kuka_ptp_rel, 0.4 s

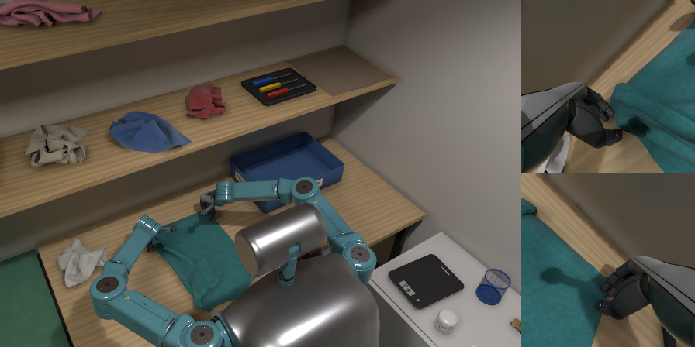R joints 105 14 -107 65 65 -56 64, 700 -80 15, 1 0 -100, 100 0 1, 17, tips 16 31 124, 21 63 125, 4 63 125. L joints 98 33 -93 80 57 -60 57, 680 181 16, 1 0 -100, -100 0 -1, 27, tips 15 -26 124, 21 -67 125, 4 -68 125. Torso joints 207. Base. Camera -444 472 1311, 63 -43 -65, -53 -84 4

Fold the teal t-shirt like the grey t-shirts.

R: GRIP(19.5)
L: PTP_REL {A1 -0.06, A2 0.59, A3 0.17, A4 -0.38, A5 0.41, A6 0.43, A7 -1.02}
L: GRIP(27.4)
L: SET_index({index_x 1.2, index_y -1.1, index_z 0.5})
